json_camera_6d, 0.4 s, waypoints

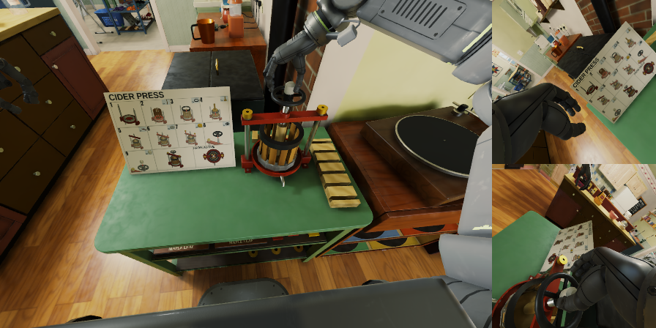R 91 -193 446, 0 62 78, -99 -13 10, 47, tips 13 6 105, 17 66 105, 3 66 105, -11 66 102, -23 68 92. L -439 -120 348, 0 62 79, -10 78 -61, 20, tips 12 -23 105, 20 -55 106, 5 -56 105, -8 -33 56, -18 -33 50. Base. Head -6 52. Camera 540, 0 -62 -78
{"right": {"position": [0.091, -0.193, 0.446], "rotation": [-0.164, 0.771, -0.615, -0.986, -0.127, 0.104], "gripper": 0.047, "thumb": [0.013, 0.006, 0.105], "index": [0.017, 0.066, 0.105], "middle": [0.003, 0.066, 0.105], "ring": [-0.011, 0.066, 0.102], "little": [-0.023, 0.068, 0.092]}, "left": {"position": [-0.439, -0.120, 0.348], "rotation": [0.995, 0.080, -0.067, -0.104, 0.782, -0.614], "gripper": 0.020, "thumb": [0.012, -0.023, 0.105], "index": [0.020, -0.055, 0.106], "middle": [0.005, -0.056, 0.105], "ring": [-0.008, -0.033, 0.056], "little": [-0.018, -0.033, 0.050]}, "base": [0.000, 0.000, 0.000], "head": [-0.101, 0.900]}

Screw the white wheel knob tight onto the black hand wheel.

{"right": {"position": [0.077, -0.204, 0.455], "rotation": [-0.164, 0.771, -0.616, -0.986, -0.128, 0.103], "gripper": 0.035, "thumb": [0.012, 0.019, 0.104], "index": [0.017, 0.065, 0.105], "middle": [0.003, 0.066, 0.105], "ring": [-0.011, 0.066, 0.102], "little": [-0.023, 0.068, 0.092]}, "left": {"position": [-0.440, -0.119, 0.348], "rotation": [0.995, 0.079, -0.068, -0.104, 0.782, -0.614], "gripper": 0.020, "thumb": [0.013, -0.023, 0.105], "index": [0.020, -0.054, 0.106], "middle": [0.005, -0.056, 0.105], "ring": [-0.009, -0.033, 0.056], "little": [-0.017, -0.033, 0.050]}, "base": [0.000, 0.000, 0.000], "head": [-0.101, 0.900]}
